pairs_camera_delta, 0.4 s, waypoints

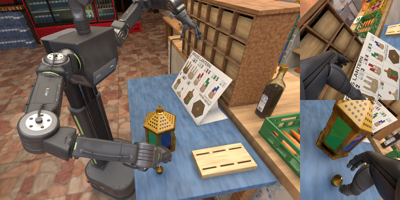R 38 253 672, 5 80 60, 62 -50 61, 44, tips 12 11 104, 20 67 106, 5 68 105, -8 34 55, -18 33 49. L 222 -341 927, 6 80 60, -92 -20 35, 81, tips 13 10 103, 18 -89 104, 3 -90 105, -11 -90 102, -24 -88 86. Base. Camera 683, -6 -80 -60

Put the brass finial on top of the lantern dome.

R: position x=+1 y=+12 z=+11 rotation rx=-0.3 ry=+0.2 rz=-0.2 grip=-1 thumb thumb_x=+0 thumb_y=+0 thumb_z=+0 index index_x=+0 index_y=+0 index_z=+0 middle middle_x=+0 middle_y=+0 middle_z=+0 ring ring_x=+0 ring_y=+0 ring_z=+0 little little_x=+0 little_y=+0 little_z=+0 | L: position x=+0 y=+0 z=+1 | base forward=+0 left=+0 turn_left=+0.0
